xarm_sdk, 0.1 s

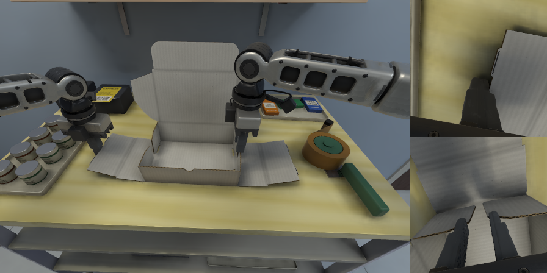R 472 -91 80, 1 0 -100, -100 6 -1, 27. L 498 312 25, 1 5 -100, -6 -100 -5, 0. Base. Head 0 41. Camera 122 0 409, 75 0 -66, 0 -100 0
right.set_servo_cartesian([471.8, -91.3, 80.4, -179.4, 0.2, -93.4])
right.set_gripper_position(210)
left.set_servo_cartesian([498.4, 312.5, 25.5, -177.0, -0.1, -3.7])
left.set_gripper_position(0)
base.move(0.0, 0.0, 0.0)
head.move(-0.1, 41.3)

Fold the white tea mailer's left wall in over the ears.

right.set_servo_cartesian([473.7, -92.1, 69.7, -179.8, -0.1, -93.5])
right.set_gripper_position(216)
left.set_servo_cartesian([498.5, 291.6, 63.9, -177.1, -0.1, -3.7])
left.set_gripper_position(2)
